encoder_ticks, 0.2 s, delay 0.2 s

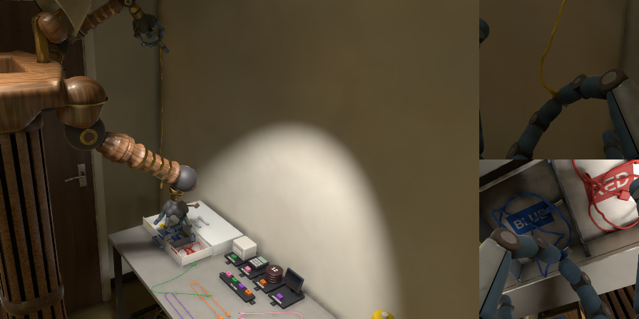R joints 6 57 -104 66 66 -69 -134, 592 88 90, -8 -3 -100, -92 -38 9, 4, tips 0 -11 163, 116 0 177, 0 13 163, -127 0 173. L joints 73 106 -54 93 86 -92 18, 725 532 977, 62 13 -78, -79 15 -60, 2, tips 0 12 164, 115 0 177, 0 -9 161, -115 0 177. Torso joints 677. Base. Camera -292 -1541 1277, 57 73 -38, 80 -60 6
2117,2692,864,2801,2801,1261,529,4,0,-11,163,116,0,177,0,13,163,-127,0,173,2879,3255,1431,3108,3021,998,2248,2,0,12,164,115,0,177,0,-9,161,-115,0,177,677,0,0,2048

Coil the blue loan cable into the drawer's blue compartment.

2068,2696,903,2696,2864,1234,447,0,0,-5,158,116,0,177,1,2,155,-130,0,170,2879,3256,1432,3109,3022,997,2249,0,0,3,156,115,0,177,1,1,154,-115,0,177,677,0,0,2048
